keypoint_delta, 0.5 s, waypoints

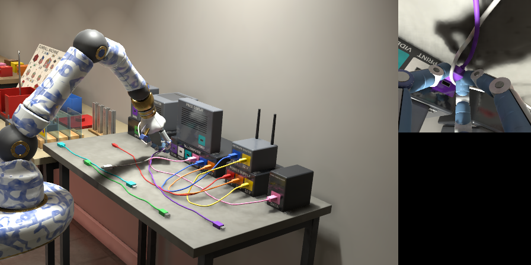R -96 610 1869, 34 89 30, -68 1 73, 8, tips 0 -27 145, 2 1 145, -7 1 147. Base. Camera 653, 2 28 96, 100 -6 0

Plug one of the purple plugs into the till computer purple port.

R511498511507504481481506505t500523490i473485475m533484472 B500500500
